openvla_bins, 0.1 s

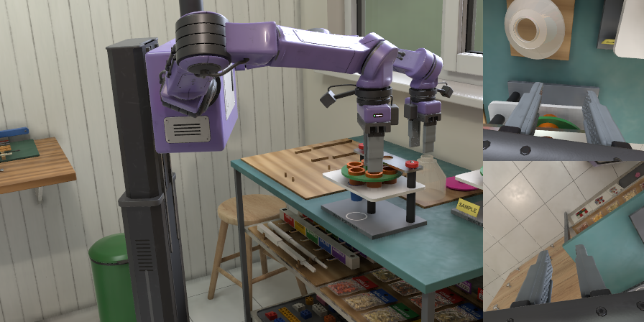R 263 3 1168, 6 95 29, 3 -30 95, 32. L 477 -43 1552, 6 95 30, 31 26 -91, 52. Base. Camera 634, -7 -95 -30

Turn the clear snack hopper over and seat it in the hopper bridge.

128 128 128 128 128 128 86 136 129 144 128 124 127 140 128 128 128
